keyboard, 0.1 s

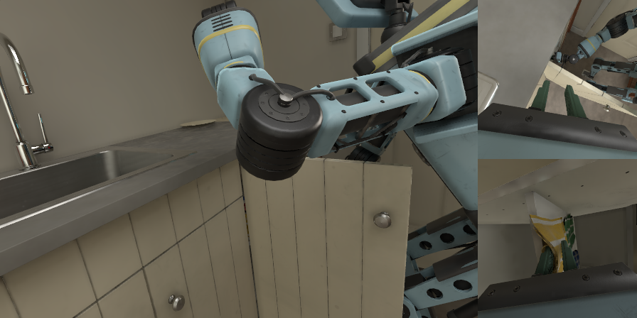R 12 516 873, -92 26 30, -25 -96 8, 17. L 17 52 645, 16 88 44, 93 1 -36, 31. Base. Camera 1064, -3 26 96, 99 12 0

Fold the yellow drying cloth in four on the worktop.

R> d6 s2
